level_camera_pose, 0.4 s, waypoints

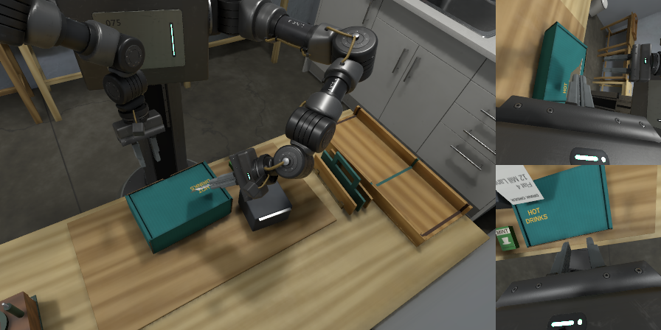R -200 691 558, 17 95 -26, -83 -1 -56, 30. L -20 658 467, -81 58 10, -39 -64 66, 0. Base. Camera 871, 7 78 63, 100 -9 0
R450673389517595474417499444030 L495665367419558510461436566000 B500500500

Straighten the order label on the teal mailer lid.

L470667368417555509461430560000
